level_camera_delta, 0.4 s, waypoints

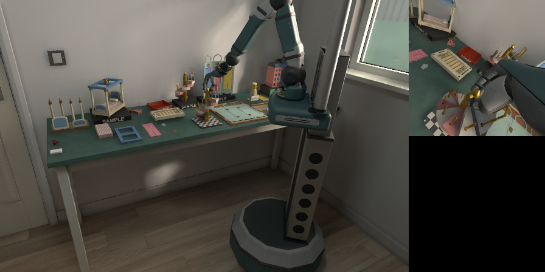R 33 484 1538, -20 97 -16, -64 0 77, 13, tips 11 33 124, 19 61 125, 3 61 124. Base. Camera 1479, 1 45 89, 100 -3 0

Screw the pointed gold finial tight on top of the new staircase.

R500499500496508505487t512533485i500479491m501489496 B500500500
